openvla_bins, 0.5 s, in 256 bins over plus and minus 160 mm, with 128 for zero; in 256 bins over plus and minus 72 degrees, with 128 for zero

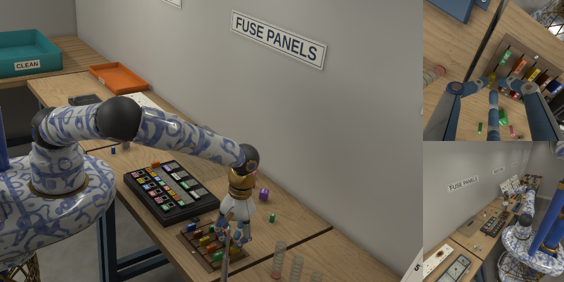R 60 263 1241, -7 88 48, -56 -43 71, 21, tips 0 -19 147, 16 9 146, -16 9 147. Base. Camera 874, 7 -88 -48

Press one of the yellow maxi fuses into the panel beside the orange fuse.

128 140 133 128 128 128 38 128 128 128 128 128 128 128 128 128 128 128 128
